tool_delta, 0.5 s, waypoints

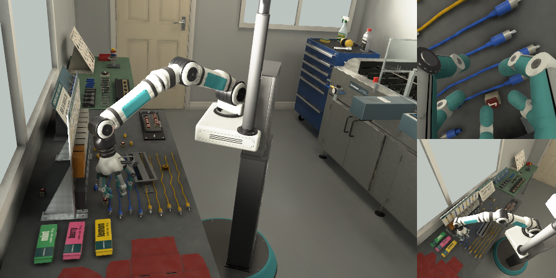R -268 815 1237, 20 98 0, -91 18 -38, 60, tips 0 -43 146, 34 -11 146, 21 29 145, -21 29 145, -34 -11 146. Base. Camera 883, 4 42 90, 100 -8 0

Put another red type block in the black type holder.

R488517513498497528502t500504500i503499501m502503501r498503501l497499501 B500500500
